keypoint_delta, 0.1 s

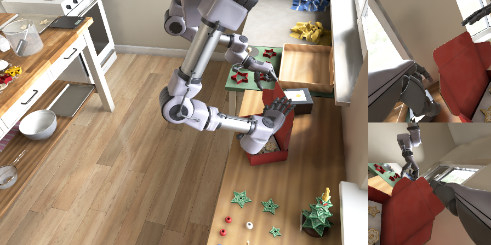R 274 912 870, 51 78 37, 33 -57 75, 30, tips 55 104 74, 30 143 97, 5 154 102, -20 144 98, -44 122 85. L 299 946 1147, 34 88 -32, -85 44 29, 35, tips 15 -12 124, 24 -80 126, 5 -43 74, -11 -40 66, -27 -38 60. Base. Camera 1138, -7 70 71, 99 10 0

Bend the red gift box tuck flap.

R507505545509492513516490495t500500500i500501499m500499500r500501499l500500500 L500500501505498498497501501t500500500i500500500m500500499r500500501l500500500 B500500500
